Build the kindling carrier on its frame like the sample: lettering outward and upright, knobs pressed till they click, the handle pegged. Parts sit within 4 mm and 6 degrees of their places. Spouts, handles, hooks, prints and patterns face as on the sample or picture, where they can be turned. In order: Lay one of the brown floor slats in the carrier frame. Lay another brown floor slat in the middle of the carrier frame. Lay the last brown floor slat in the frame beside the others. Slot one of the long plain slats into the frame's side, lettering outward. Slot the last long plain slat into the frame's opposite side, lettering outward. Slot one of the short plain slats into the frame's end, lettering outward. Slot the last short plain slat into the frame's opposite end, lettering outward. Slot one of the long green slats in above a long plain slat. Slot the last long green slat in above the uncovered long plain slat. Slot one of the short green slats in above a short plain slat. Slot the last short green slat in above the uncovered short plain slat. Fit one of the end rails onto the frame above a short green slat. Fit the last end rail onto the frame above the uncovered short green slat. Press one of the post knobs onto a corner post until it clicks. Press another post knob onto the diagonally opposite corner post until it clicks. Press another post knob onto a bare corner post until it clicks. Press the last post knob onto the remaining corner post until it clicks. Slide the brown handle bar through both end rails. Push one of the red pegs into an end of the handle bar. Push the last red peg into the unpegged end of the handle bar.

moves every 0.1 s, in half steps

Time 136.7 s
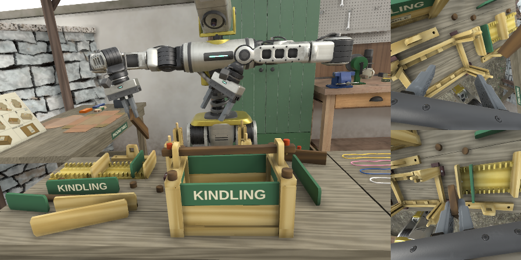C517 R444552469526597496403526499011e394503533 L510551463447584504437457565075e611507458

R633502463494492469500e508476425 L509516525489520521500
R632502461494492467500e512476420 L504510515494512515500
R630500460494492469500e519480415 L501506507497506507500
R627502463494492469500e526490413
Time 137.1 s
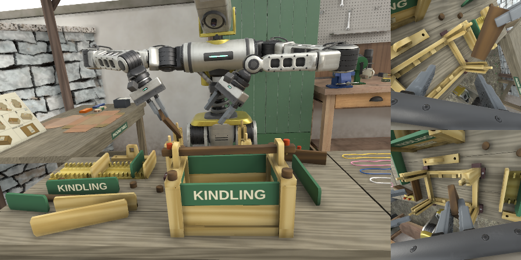C517 R473552461547588495412546492011e397498515 L511554467437578505450455574075e618512462

R612500467494494473500e529492423
R592500472494494478500
R566500478494496482500
R543500486497498488500
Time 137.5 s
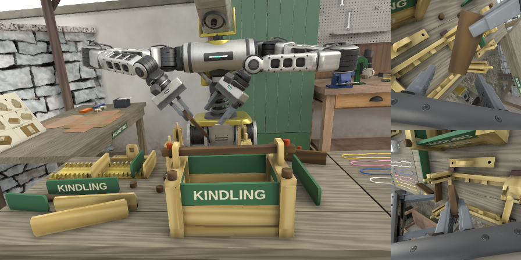C517 R493552455561579495421560486011e403497501 L511554467437578505450455574075e618512462

R521502492 L500500500
hold
hold
hold
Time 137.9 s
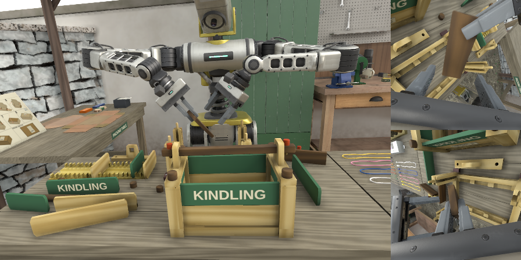C517 R496552454563578495422561485011e404497499 L511554467437578505450455574075e618512462

L489516500
L478532501
L469542502
L467544501
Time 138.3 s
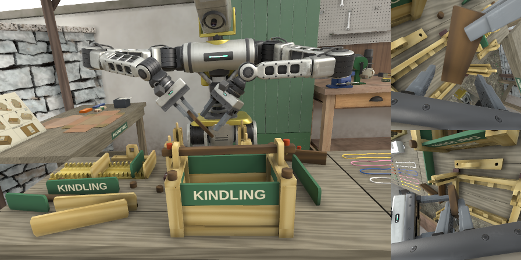C517 R496552454562578495422561485011e404497499 L506561467437578505450455574075e613515460

L471536501
L480526502
L488514502
L496508500
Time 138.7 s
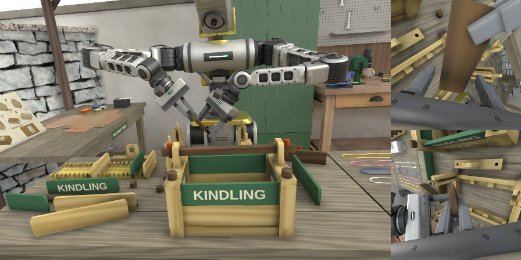C517 R496552454562578494422561485011e404497499 L502566467437578505450455574075e609519459

hold
L500500500
L500498500501500498460
L500498500501500498460
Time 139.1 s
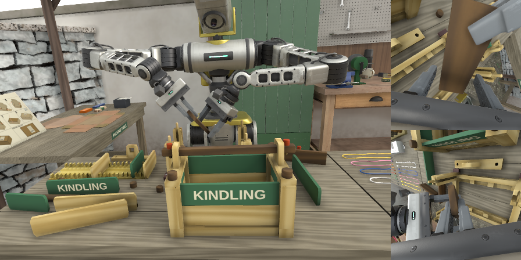C517 R496552454562578494422561485011e404497499 L502566467438578506450455574054e608519458

L500500500500500500460
L500500500499500502490
L500500500500500500490
L500500500500500500490
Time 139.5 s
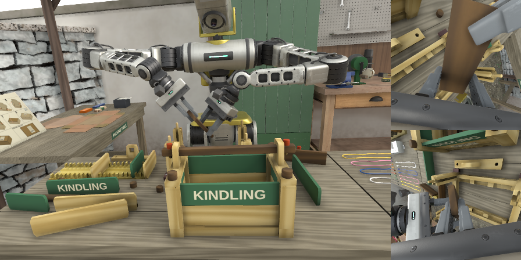C517 R496552454562578495422561485011e404497499 L502566467438578506450455574049e608519458

hold
hold
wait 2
R500498500500500500524
hold
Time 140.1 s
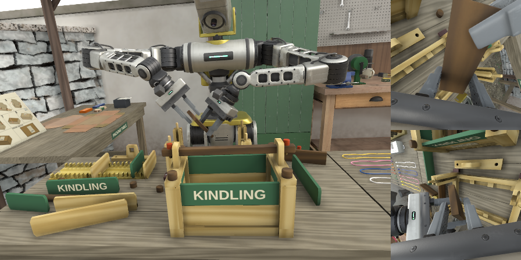C517 R496552454562578494422561485035e404497499 L502566467438578505450455574049e608519458

hold
hold
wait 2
R486482503
R471464503
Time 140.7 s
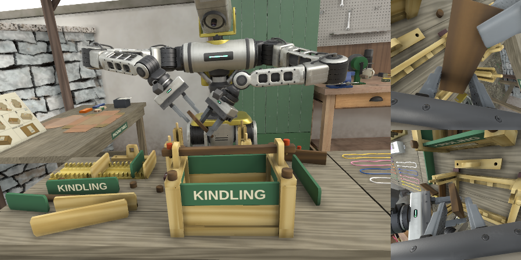C517 R494549454562578494422561485035e403497500 L502566467438578506450455574049e608520458

R457458499502504501500
R450462494509510504500 L499500502503498499500
R440478479519524510500 L495498507508494492500
R431496464530540517500 L488498512514488482500
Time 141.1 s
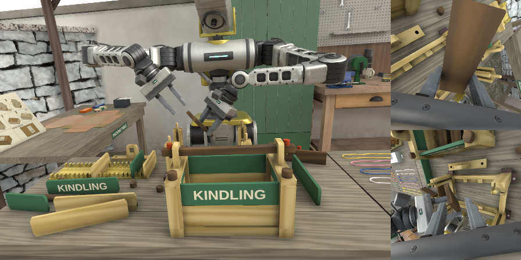C517 R482543451558582494418558502035e400496506 L501566468441580507446454570049e607519458

R421504455534550521500e505478493 L481498520524480469500e432470471
R416506453536554522500e509476489 L473496528533472460500e409466470
R414506452532556522500e510478487 L471494531533466453500
R414506452529558523500 L472494536531462448500
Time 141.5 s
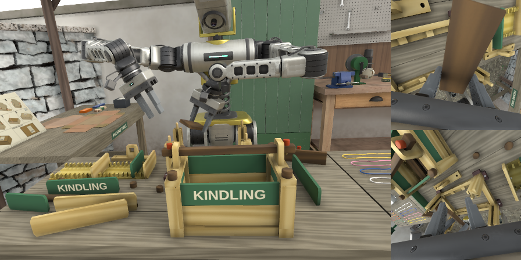C517 R464544441542591496421538548035e402492504 L496565474465592516419462545049e589513452

R414504452527560524500 L472494536527460446500
R414504452524562525500 L472500534525460447500
R415504450519562526500 L474522530519464451500
R415504450518562525500 L478548525514470458500
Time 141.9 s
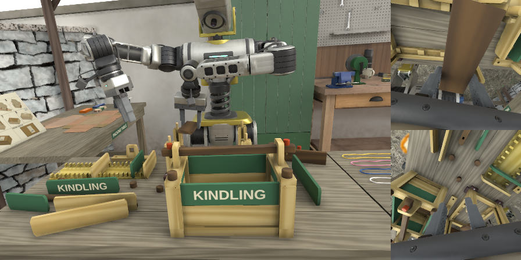C517 R445545431523597498448514584035e405488500 L490568481496596527402492516049e565509452

R414504452516562524500 L487578516509482473500
R417502454511562524500e524484469 L495598507503492488500
R429502459508556523500e525482472 L499598502
R441500466503546519500 L500586500
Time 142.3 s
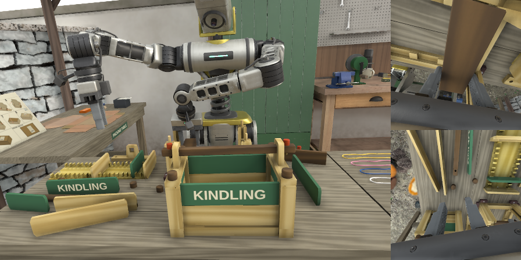C517 R428545422506600500487501599035e410485493 L489588483503595529400501509049e557519456

R456502475501532513500 L501562498
R470502483501520509500 L501540498
R486500492500510504500 L500520500
R496500498
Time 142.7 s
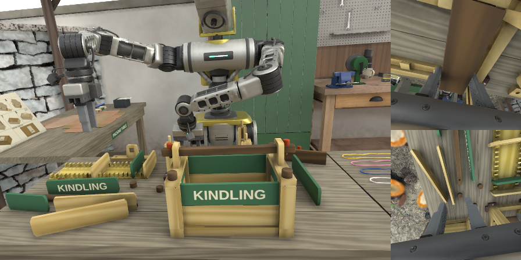C517 R423545419501600500501500600035e412485490 L489596483503596529400500510049e556524457

hold
hold
hold
L500516500
L500530500
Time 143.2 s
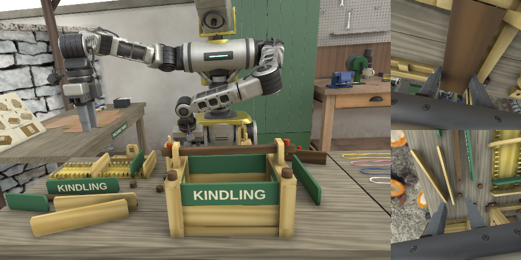C517 R423545419500600500501500600035e412485490 L489598483503596529400500510049e556524457

L500532500
L501528498
L500522500
L500518500
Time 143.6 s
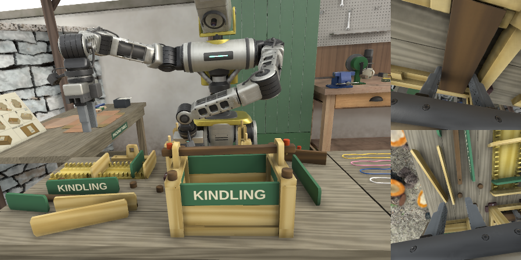C517 R423545419500600500500500600035e412485490 L489603483503596529400500510049e555528459

L500512500
hold
hold
L500500500
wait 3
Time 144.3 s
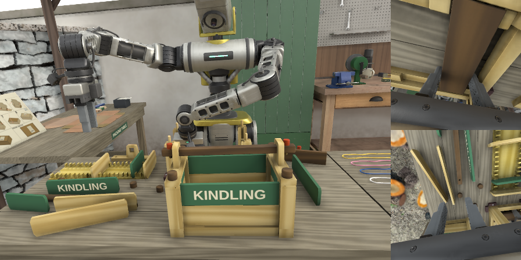C517 R423545419501600500500500600035e412485490 L489604483503596529400500510049e555528459

L500500500500500500510
L500500500500500500509
hold
hold
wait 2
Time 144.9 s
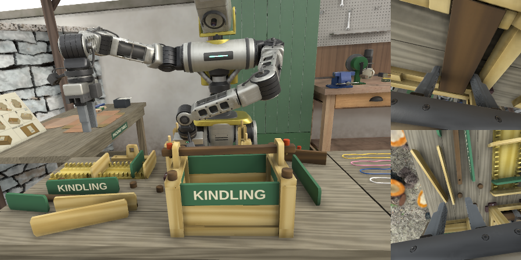C517 R423545419501600500500500600035e412485490 L489604483503596529400500510058e555528459

L500480500
L502456501500498500500
L506424501
L514400497500496500500
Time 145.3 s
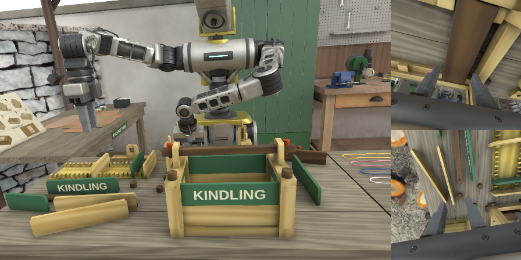C517 R423545419501600500500500600035e412485490 L489595483503596529400500509058e557524457

L532390496499490497500
L553396494496484494476
L578414490494476493500
L601438487492470492500
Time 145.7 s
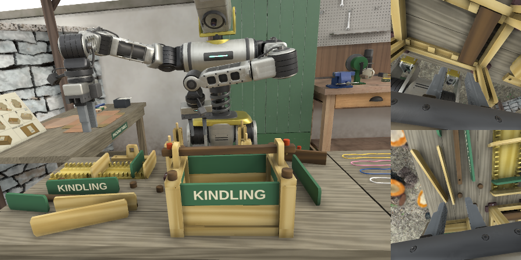C517 R423545419501600500500500600035e412485490 L500573481502596526400503497034e569510452

L615464486491466490500
L621486486491462490500
L624500485491462492500
L626504484491462492500
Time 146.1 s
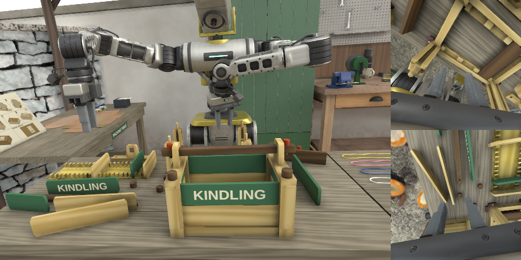C517 R423545419501600500500500600035e412485490 L525568478501598520405507470034e595504453

L626506484492462492500e629482544
L626506484492462494500
L626506486492460494500
L626506486490460493500
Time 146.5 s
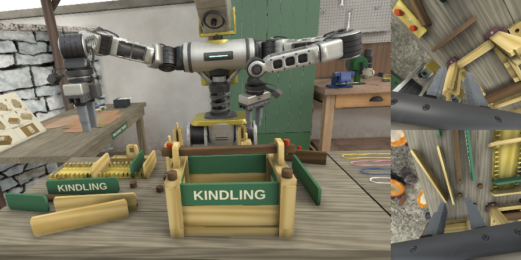C517 R423545419501600500500500600035e412485490 L552569475500599514418508444034e623502466

L624506484490462493500
L624506484491462496500
L624510485493462497500
L624516485491462496500
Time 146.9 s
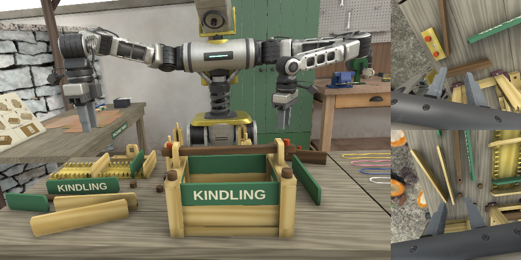C517 R423545419501600500500500600035e412485490 L579570472500600507438505422034e646503493

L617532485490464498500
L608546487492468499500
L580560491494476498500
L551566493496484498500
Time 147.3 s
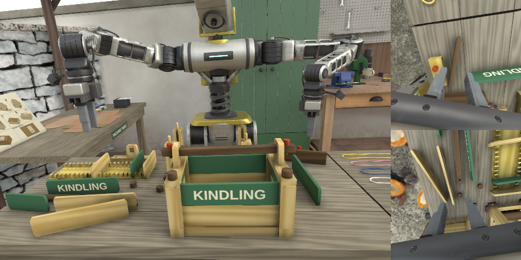C517 R423545419501600500500500600035e412485490 L601579469500600501457501410034e653506515

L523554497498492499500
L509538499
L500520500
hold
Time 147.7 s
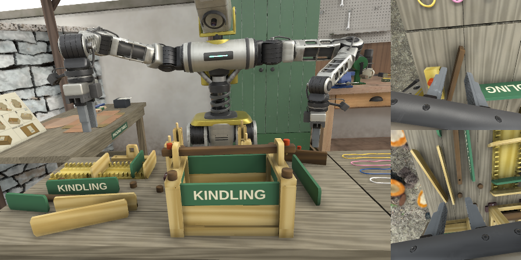C517 R423545419500600500500500600035e412485490 L604588469500600500461500408034e653507515

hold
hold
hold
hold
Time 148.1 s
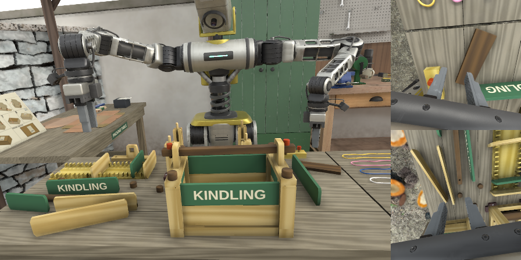C517 R423545419500600500500500600035e412485490 L604588469500600500461500408034e653507515

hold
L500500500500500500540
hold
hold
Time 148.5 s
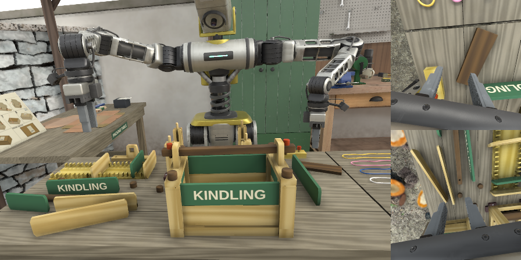C517 R423545419501600500500500600035e412485490 L604588469500600500461500408064e653507515

hold
L501500498
L499508482500504500500
L496520464500508500500
